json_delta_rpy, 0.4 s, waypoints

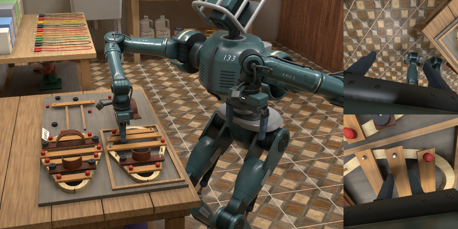R 413 -221 52, 1 1 -100, -52 -86 -1, 33. L 380 342 274, 0 0 -100, 0 -100 0, 110. Base. Camera 1371 1055 855, -63 -66 -41, -72 69 0

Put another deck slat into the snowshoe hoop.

{"right": {"position": {"x": 0.0, "y": -0.1, "z": -7.2}, "rotation": {"roll": 0.0, "pitch": 0.0, "yaw": 0.1}, "grip": 0.00}, "left": {"position": {"x": -0.1, "y": 0.0, "z": 0.0}}, "base": {"forward": 0.0, "left": -0.1, "turn_left": 0.0}}
